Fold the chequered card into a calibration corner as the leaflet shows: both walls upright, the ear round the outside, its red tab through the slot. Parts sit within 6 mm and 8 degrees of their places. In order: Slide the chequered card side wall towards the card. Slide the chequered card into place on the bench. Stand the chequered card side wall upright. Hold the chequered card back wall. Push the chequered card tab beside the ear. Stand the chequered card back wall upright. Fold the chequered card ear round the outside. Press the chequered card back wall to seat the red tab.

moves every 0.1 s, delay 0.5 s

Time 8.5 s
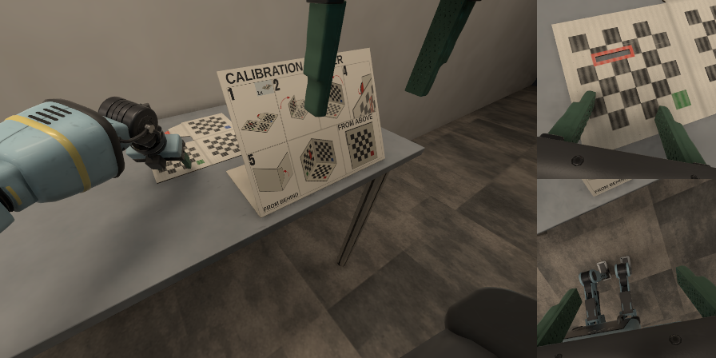C540 R523521301499600500592501538110e589503305 L431592370496586551600500508070e418541267

L462507470497500500500
L463507467
L466507465496499499500
L469507462495499500500
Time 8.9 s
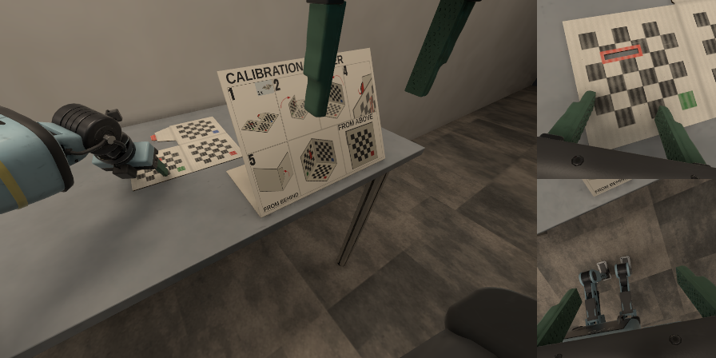C540 R523521301499600500592501538110e590503305 L417592361496586551600500508070e402539258

L474507460494500501500
L477507457493500501500
L482507455493500500500
L486507454492500500500
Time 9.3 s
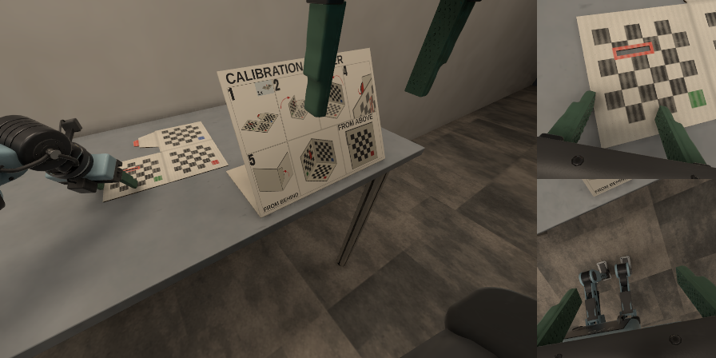C540 R523521301499600500592501538110e590503305 L402592349496586550600500508071e388537247

L491507453491501501500
L495507453491501501500e488494472
L498507453491500501500
L501507452490500501500
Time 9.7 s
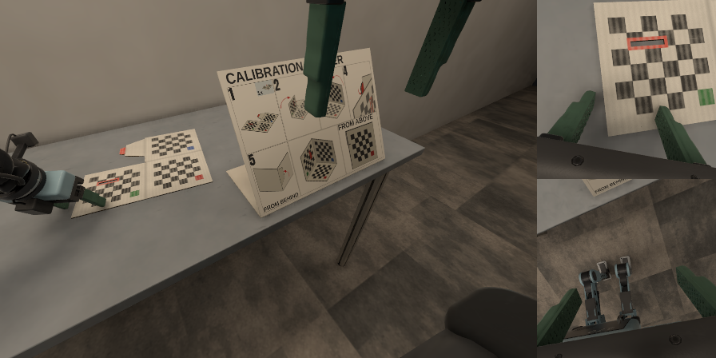C540 R523521301499600500592501538110e590503305 L391593333497589545600499509070e377536233

L503505452490500500500
L505505451489500499500
L506505451489500499500
L508504451490499499500
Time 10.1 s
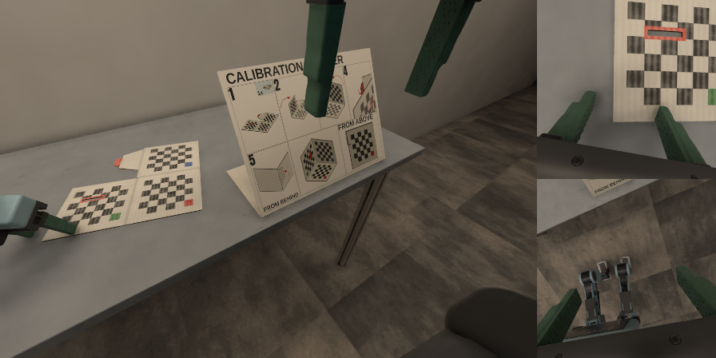C540 R523521301499600500592501538110e590503305 L388593314498593538600498508070e370535219

Re500500499 L508504456491499499500e496499478
L507504466493500499500e498498483
L504500478494500499500
L502494488495500499500
